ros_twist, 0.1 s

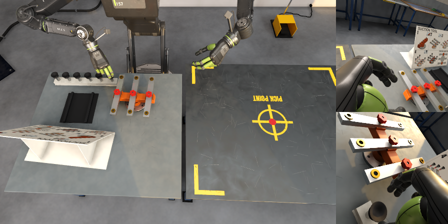R 342 -131 111, 0 -1 -100, 83 55 0, 53, tips 15 13 124, 24 81 125, 6 81 125, -10 41 66, -22 39 60. L 405 336 293, -13 -81 -57, -99 16 0, 44, tips 15 -17 124, 24 -76 125, 7 -76 125, -10 -40 66, -21 -39 60. Base. Camera 1013 252 965, -45 -4 -89, -4 100 -3

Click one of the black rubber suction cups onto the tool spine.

right_twist: {linear: {x: 0.000, y: 0.007, z: 0.006}, angular: {x: 0.00, y: 0.00, z: 0.00}}
right_gripper: {position: 0.053}
right_thumb: {thumb_x: 0.000, thumb_y: 0.000, thumb_z: 0.000}
right_index: {index_x: 0.000, index_y: 0.000, index_z: 0.000}
right_middle: {middle_x: 0.000, middle_y: 0.000, middle_z: 0.000}
right_ring: {ring_x: 0.000, ring_y: 0.000, ring_z: 0.000}
right_little: {little_x: 0.000, little_y: 0.000, little_z: 0.000}
left_twist: {linear: {x: 0.000, y: 0.000, z: 0.000}, angular: {x: 0.00, y: 0.00, z: 0.00}}
left_gripper: {position: 0.044}
left_thumb: {thumb_x: 0.000, thumb_y: 0.000, thumb_z: 0.000}
left_index: {index_x: 0.000, index_y: 0.000, index_z: 0.000}
left_middle: {middle_x: 0.000, middle_y: 0.000, middle_z: 0.000}
left_ring: {ring_x: 0.000, ring_y: 0.000, ring_z: 0.000}
left_little: {little_x: 0.000, little_y: 0.000, little_z: 0.000}
cmd_vel: {linear: {x: 0.000, y: 0.000}, angular: {z: 0.00}}
